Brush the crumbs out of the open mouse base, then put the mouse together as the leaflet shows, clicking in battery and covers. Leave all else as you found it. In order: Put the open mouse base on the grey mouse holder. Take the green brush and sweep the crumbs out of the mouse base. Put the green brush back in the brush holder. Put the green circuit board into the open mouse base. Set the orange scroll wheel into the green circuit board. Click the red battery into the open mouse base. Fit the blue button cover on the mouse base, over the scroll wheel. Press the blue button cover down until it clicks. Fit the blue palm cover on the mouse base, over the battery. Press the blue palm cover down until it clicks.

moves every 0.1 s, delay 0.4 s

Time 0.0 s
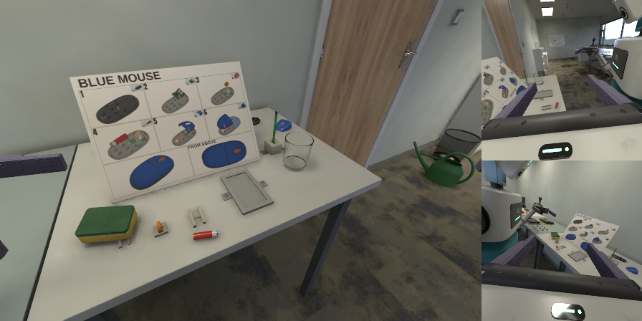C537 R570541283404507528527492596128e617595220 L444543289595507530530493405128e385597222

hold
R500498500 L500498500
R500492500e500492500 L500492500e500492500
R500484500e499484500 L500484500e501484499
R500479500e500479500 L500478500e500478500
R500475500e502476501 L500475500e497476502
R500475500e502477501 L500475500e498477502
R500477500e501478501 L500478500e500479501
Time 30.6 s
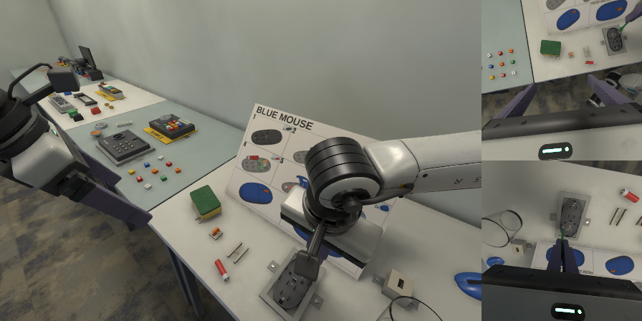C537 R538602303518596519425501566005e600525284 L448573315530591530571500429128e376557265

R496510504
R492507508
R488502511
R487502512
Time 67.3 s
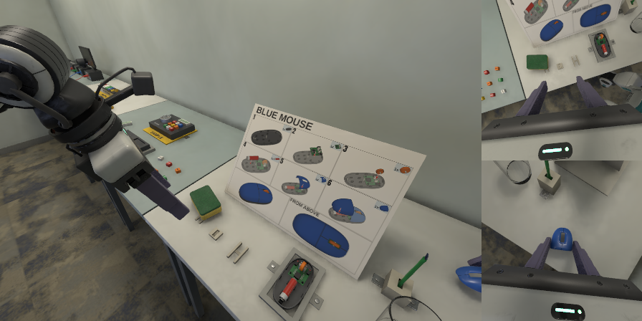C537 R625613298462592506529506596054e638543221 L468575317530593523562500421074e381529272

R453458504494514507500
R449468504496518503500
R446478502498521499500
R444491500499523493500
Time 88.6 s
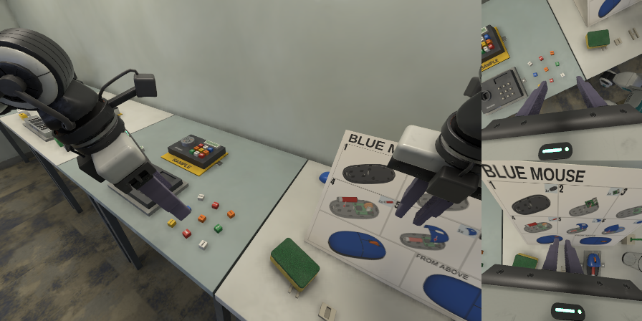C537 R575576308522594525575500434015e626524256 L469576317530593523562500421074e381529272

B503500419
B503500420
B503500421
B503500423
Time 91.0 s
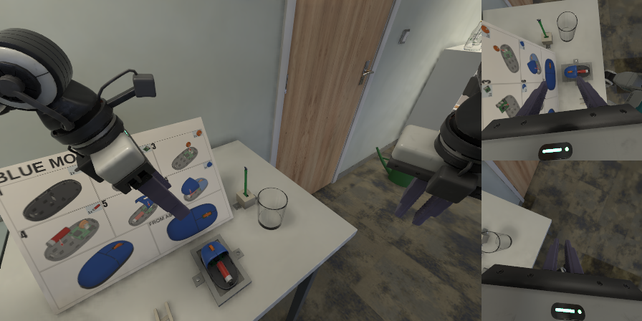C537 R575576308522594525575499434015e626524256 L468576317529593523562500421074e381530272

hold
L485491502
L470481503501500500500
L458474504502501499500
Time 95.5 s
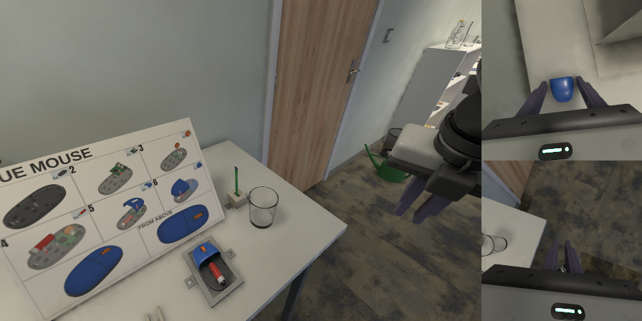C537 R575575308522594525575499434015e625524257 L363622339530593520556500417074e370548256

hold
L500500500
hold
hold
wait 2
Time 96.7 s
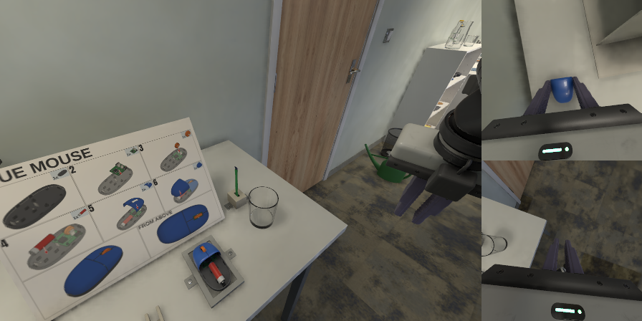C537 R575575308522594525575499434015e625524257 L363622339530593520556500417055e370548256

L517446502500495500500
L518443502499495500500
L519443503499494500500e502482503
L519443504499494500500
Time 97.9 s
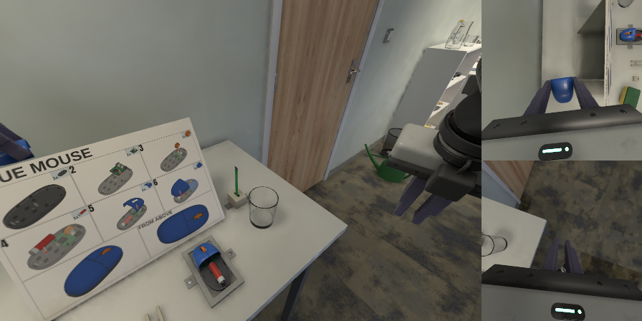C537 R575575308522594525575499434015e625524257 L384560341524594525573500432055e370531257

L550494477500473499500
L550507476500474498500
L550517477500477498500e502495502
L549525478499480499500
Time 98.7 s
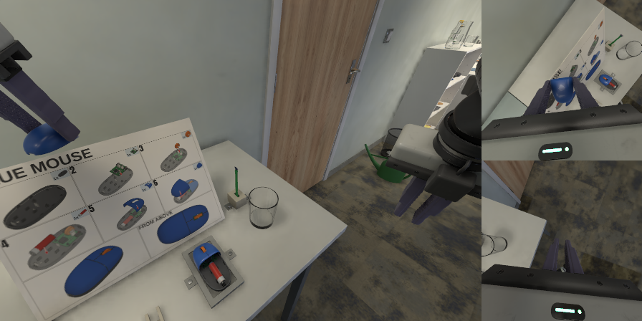C537 R575576308522594525575499434015e625524257 L423547326503594535600501490055e373524259

L540543485499492499500
L539543486498494499500e520501525
L539544487498494498500
L539544487499493499500
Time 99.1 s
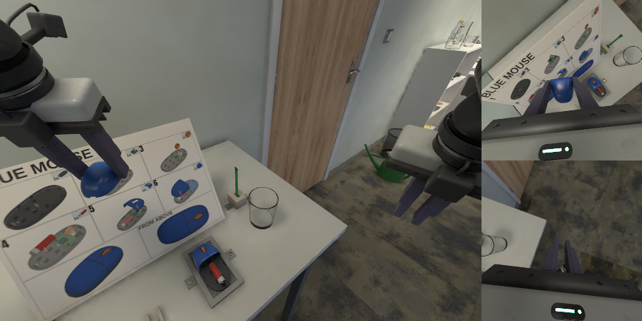C537 R575576308522594525575499434015e626524257 L442563318495594534599501511055e378522266

L539544487500493499500
L538543488500492499500
L538542489500489499500
L535537491501485500500
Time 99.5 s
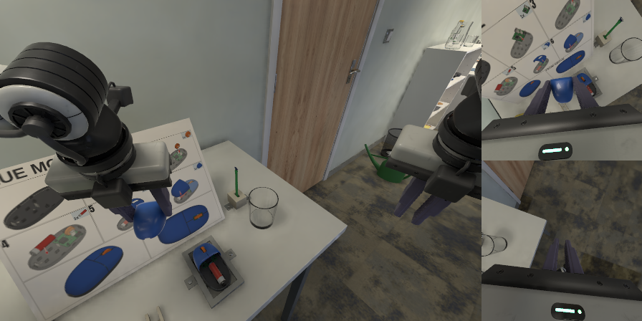C537 R575576308522594525575499434015e626524257 L459582312493595531598500522055e388523278

L530531493502483501500
L522527498502483500500e538513513
L513524503502484500500e527512508
L505518504501489500500e514510504
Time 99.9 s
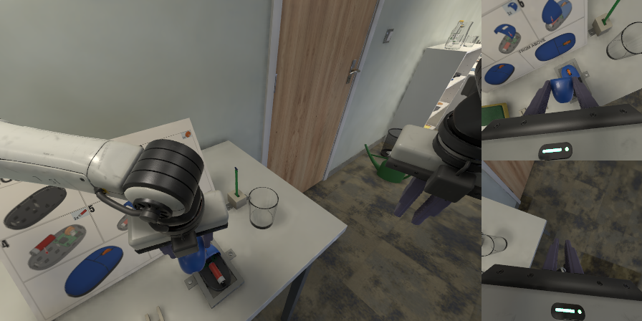C537 R575576308523594525575499434015e626524257 L476601306488595530593500536055e407529292

L501513503501495500500e507506501
L500507502e503503500
Le500501500
hold
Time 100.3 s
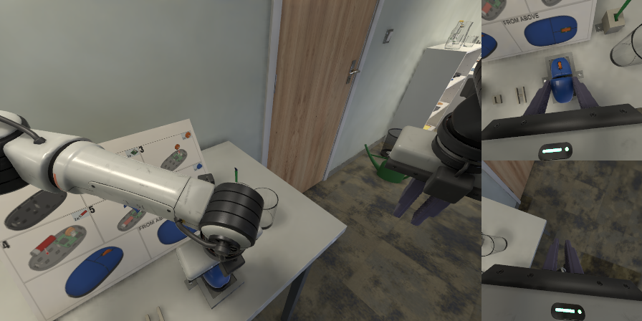C537 R575577308522594525575499434015e625524257 L485614306479594528581500558055e425536299

hold
L499503501500499500500
L499504502500498500500
L499505501
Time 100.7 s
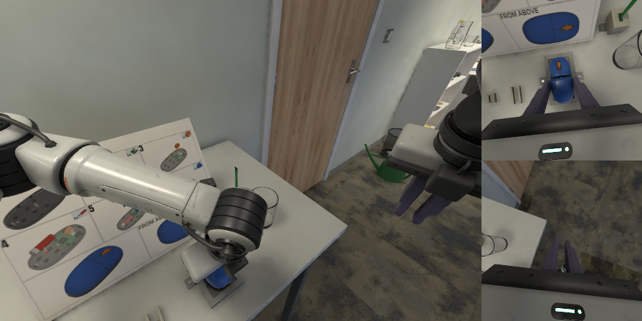C537 R575576308522594525575499434015e625524257 L485615307479593529580500560057e427537300

L499506501
L499505501
L500504500
L500503500
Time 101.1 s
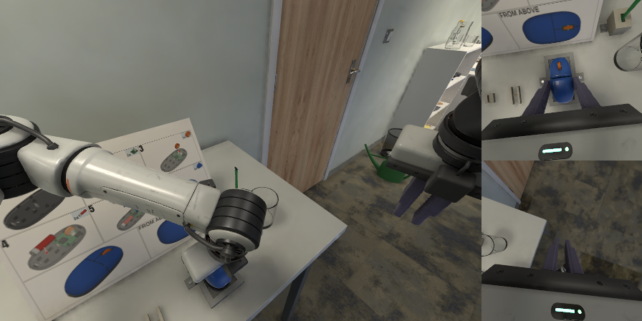C537 R575576308522594525575499434015e626524257 L485616307478593528579500562058e427538300

hold
hold
L500500500
hold
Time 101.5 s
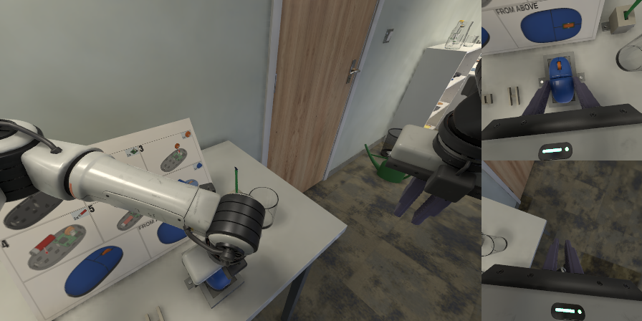C537 R575576308522594525575499434015e626524257 L484619307478593528579500562058e427539300

hold
L500500500500500500512
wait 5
L500496500
L500488500499499500500
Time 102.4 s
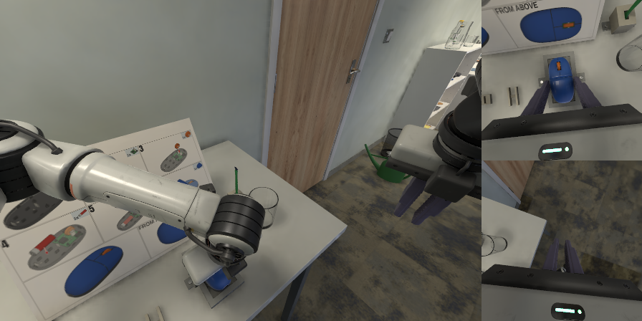C537 R575576308522594525575499434015e625524257 L484619307478593528579500562070e427539300

L501483499
L501483499499498499500
L501488499
hold
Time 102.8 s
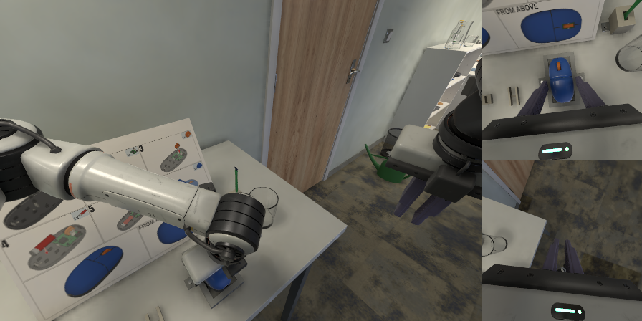C537 R575576308522594525575499434015e625524257 L484617307478593528579500562070e427539300

hold
L500500500500500500460
L500500500500500500460
L500501500500500500460
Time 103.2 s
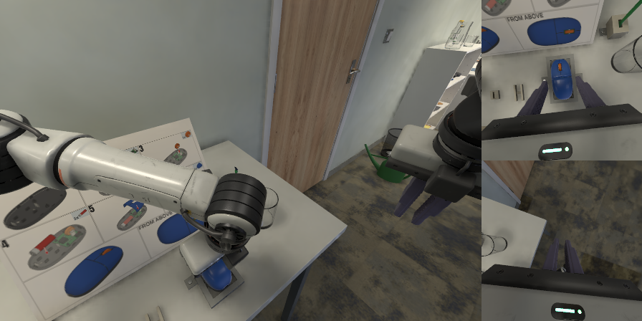C537 R575576308522594525575499434015e626524257 L485611307478594527577500563070e426536299

L500501500500500500460
L500501500500500500472
hold
hold
hold
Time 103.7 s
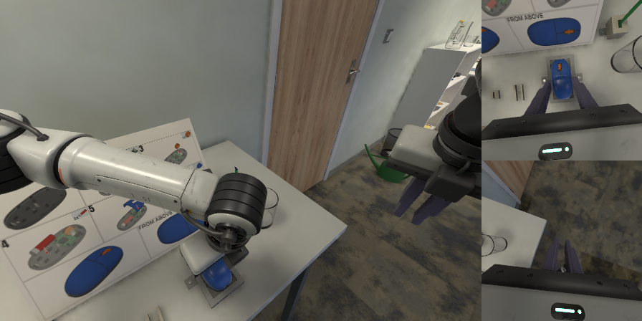C537 R575576308522594525575499434015e626524257 L485611307478594527577500563043e426536299

L500501500
L500503500
L500505500
L500506500
L500506500
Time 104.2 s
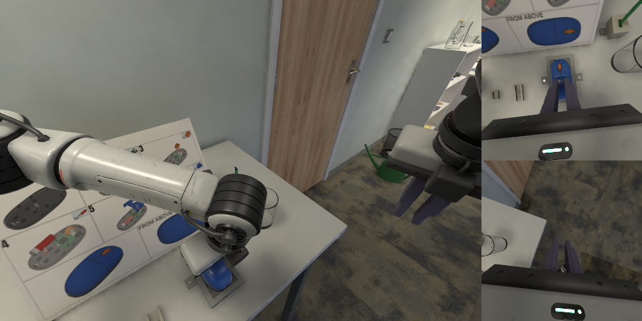C537 R575576308522594525575499434015e625524257 L485612307478594527577500563015e426536299

L500507499
L500510499
L500512499
L500514499
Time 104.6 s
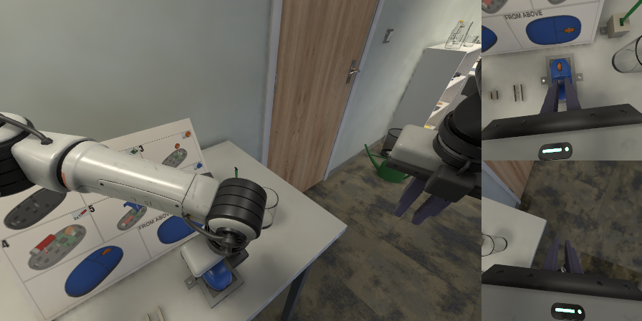C537 R575576308522594525575499434015e626524257 L485613307478594527577500563015e426537300

L500516500
L500501501499500500500
L500501500
hold
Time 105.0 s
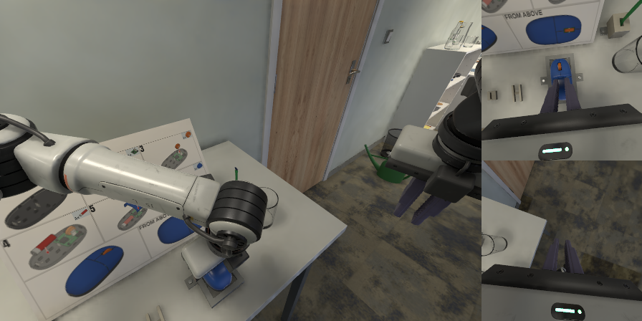C537 R575576308522594525575499434015e626524257 L485614308478594528577499563015e426537300

hold
hold
hold
R500501500500500500540 L500497499499500499500
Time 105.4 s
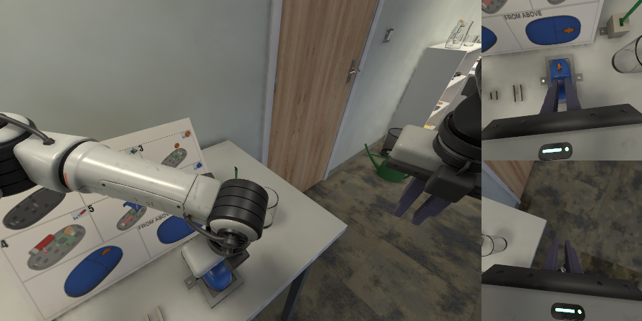C537 R575576308522594525575499434015e625524257 L485613307478594527577500563015e426537299

R500500500500500500540 L500489499499501499540
R500500500500500500540 L498474499499503500540
R500500500500500500540 L496460498500506500540
R500500500500500500532 L494449496500509500540e486465491
L493445496499511500530e485457487
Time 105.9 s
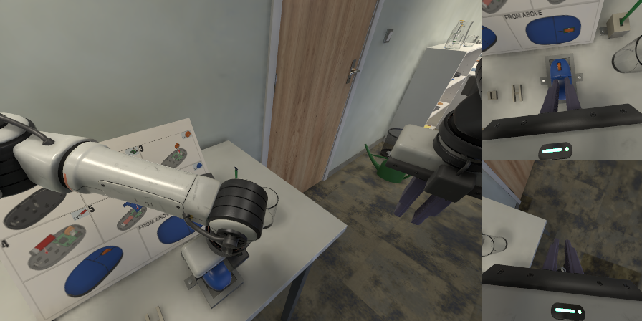C537 R575576308522594525575499434015e625524257 L485613307478594527577500563015e426537299

L494452496499510500500e486466487
L496464497500508500500
L497481498
hold
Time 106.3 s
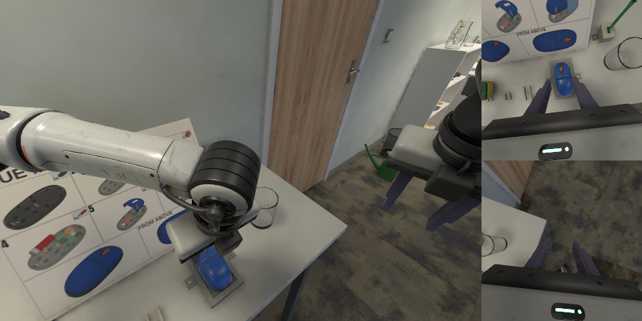C537 R575576308522594525575499434063e626524257 L483596306481594528583499556055e422527297

hold
hold
hold
hold
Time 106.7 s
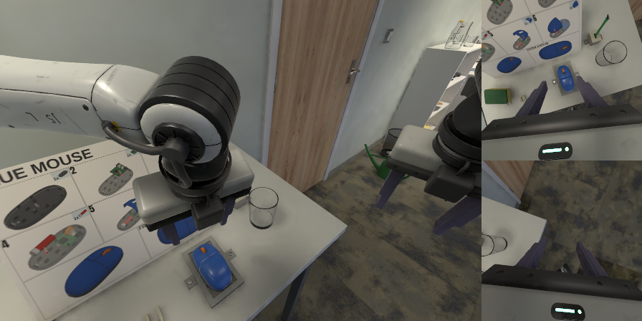C537 R575576308522594525575499434074e626524257 L481580305485594530589499546074e417516293

hold
hold
hold
hold
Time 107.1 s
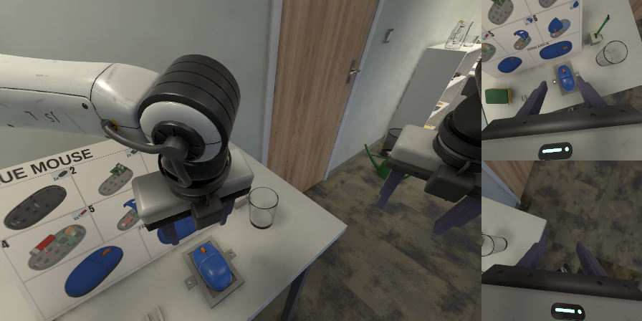C537 R575576308522594525575499434074e626524257 L481580305485594530589500546074e417516293

hold
hold
hold
hold
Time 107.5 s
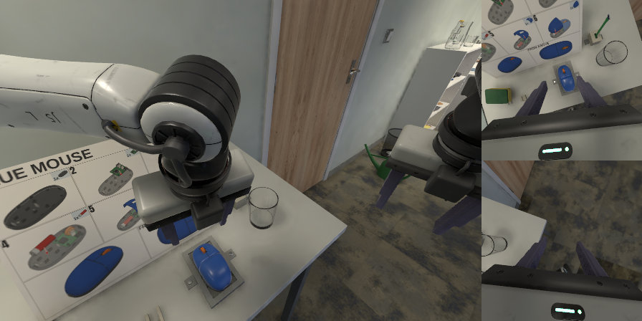C537 R575576308522594525575499434074e626524257 L481581305485594530589500546074e417516293

hold
hold
hold
hold
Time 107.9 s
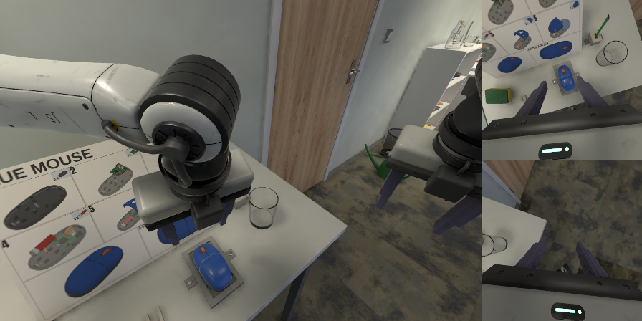C537 R575576308522594525575499434074e626524257 L481581305485594530589500546074e417516293

done
